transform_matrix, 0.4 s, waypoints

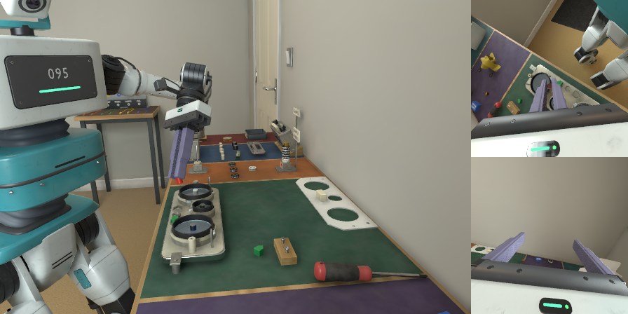R 428 -273 496, 91 41 -7, 42 -90 11, 128. L 350 98 144, 7 -57 -82, -90 31 -29, 13. Base. Camera 737 -504 395, -35 89 -29, 93 36 -3
right matrix: 0.017 0.420 0.908 0.428 0.129 -0.901 0.414 -0.273 0.991 0.110 -0.070 0.496; gripper: 0.128
left matrix: -0.421 -0.905 0.066 0.350 -0.760 0.311 -0.571 0.098 0.496 -0.290 -0.818 0.144; gripper: 0.013
base: 0.000 0.000 0.000

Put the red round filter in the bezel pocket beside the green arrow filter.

right matrix: 0.017 0.419 0.908 0.428 0.129 -0.901 0.414 -0.273 0.991 0.110 -0.070 0.496
left matrix: 0.005 -0.999 0.049 0.330 -0.829 -0.032 -0.558 0.112 0.559 -0.037 -0.828 0.109; gripper: 0.010
